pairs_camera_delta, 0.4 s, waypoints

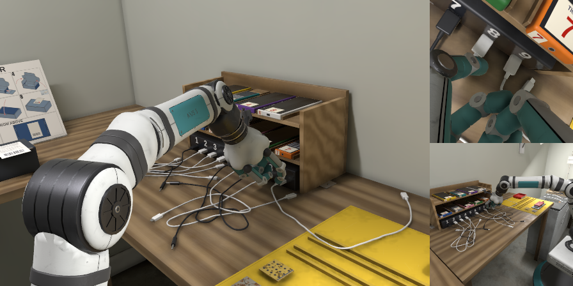R 122 81 976, 51 66 55, 38 40 -83, 35, tips 0 -37 147, -21 7 90, 15 22 147, 13 2 116, 10 -9 115. Base. Camera 459, -7 -94 -34

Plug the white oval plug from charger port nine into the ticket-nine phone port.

position x=+0 y=-1 z=-1 rotation rx=-0.1 ry=+0.0 rz=+0.1 grip=-1 thumb thumb_x=+0 thumb_y=+3 thumb_z=-1 index index_x=+1 index_y=+0 index_z=+3 middle middle_x=+1 middle_y=-1 middle_z=+0 ring ring_x=-3 ring_y=-15 ring_z=-16 little little_x=+6 little_y=+14 little_z=-16 | base forward=+0 left=+0 turn_left=+0.0
